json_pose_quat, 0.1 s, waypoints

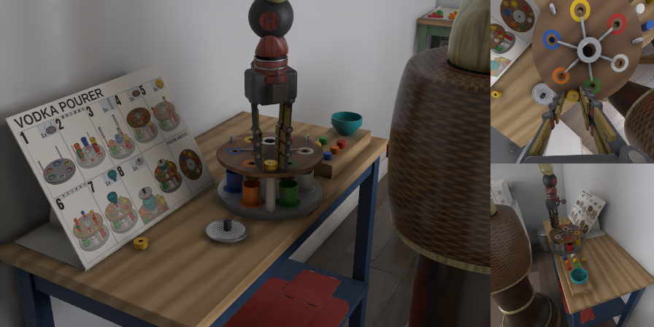R 418 115 958, -1 0 -100, -75 -66 1, 34. Camera 37 1176 1448, 35 -84 -41, -93 -38 -1
{"arm": {"position": [0.418, 0.115, 0.958], "rotation": [0.002, 0.912, -0.411, -0.004], "gripper": 0.034}}

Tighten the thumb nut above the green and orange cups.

{"arm": {"position": [0.418, 0.114, 0.957], "rotation": [0.002, 0.989, -0.150, -0.005], "gripper": 0.023}}
